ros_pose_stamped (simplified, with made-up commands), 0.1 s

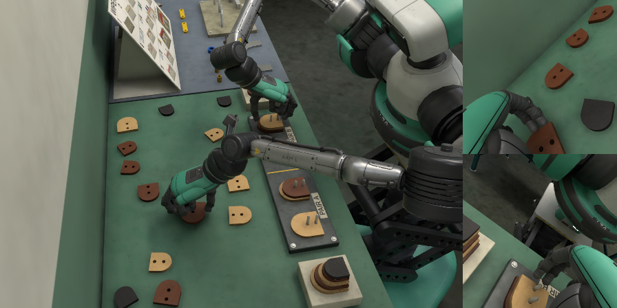R 397 -129 913, -2 1 -100, -99 11 2, 55, tips 15 10 124, 24 79 125, 6 79 126, -10 41 60, -21 40 54. L 649 80 884, 2 0 -100, -97 25 -2, 50, tips 15 -12 124, 24 -77 126, 7 -77 125, -10 -41 60, -21 -41 54. Camera 711 658 1624, -18 -68 -71, -96 27 -1
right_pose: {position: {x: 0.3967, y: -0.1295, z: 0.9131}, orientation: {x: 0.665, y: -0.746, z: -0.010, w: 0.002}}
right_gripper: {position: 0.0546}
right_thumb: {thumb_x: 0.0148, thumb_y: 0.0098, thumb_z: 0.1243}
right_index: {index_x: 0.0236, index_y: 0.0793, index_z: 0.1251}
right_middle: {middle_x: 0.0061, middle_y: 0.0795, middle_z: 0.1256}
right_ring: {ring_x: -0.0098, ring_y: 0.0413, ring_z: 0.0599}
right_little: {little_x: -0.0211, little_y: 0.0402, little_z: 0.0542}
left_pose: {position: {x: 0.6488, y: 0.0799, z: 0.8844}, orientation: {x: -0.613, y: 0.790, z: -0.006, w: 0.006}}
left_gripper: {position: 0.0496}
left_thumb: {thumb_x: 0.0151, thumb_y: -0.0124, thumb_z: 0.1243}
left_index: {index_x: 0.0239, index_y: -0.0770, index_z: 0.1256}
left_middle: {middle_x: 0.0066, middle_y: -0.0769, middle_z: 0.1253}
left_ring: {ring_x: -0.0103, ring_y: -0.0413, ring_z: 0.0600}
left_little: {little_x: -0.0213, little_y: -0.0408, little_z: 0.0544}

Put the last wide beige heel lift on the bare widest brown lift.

right_pose: {position: {x: 0.4135, y: -0.1342, z: 0.9477}, orientation: {x: 0.710, y: -0.704, z: -0.006, w: 0.000}}
right_gripper: {position: 0.0659}
right_thumb: {thumb_x: 0.0148, thumb_y: 0.0038, thumb_z: 0.1243}
right_index: {index_x: 0.0236, index_y: 0.0873, index_z: 0.1251}
right_middle: {middle_x: 0.0061, middle_y: 0.0875, middle_z: 0.1256}
right_ring: {ring_x: -0.0098, ring_y: 0.0413, ring_z: 0.0619}
right_little: {little_x: -0.0211, little_y: 0.0402, little_z: 0.0562}
left_pose: {position: {x: 0.6378, y: 0.0841, z: 0.9050}, orientation: {x: -0.589, y: 0.808, z: -0.006, w: 0.005}}
left_gripper: {position: 0.0348}
left_thumb: {thumb_x: 0.0156, thumb_y: -0.0174, thumb_z: 0.1242}
left_index: {index_x: 0.0237, index_y: -0.0757, index_z: 0.1254}
left_middle: {middle_x: 0.0065, middle_y: -0.0741, middle_z: 0.1245}
left_ring: {ring_x: -0.0105, ring_y: -0.0415, ring_z: 0.0599}
left_little: {little_x: -0.0204, little_y: -0.0400, little_z: 0.0551}
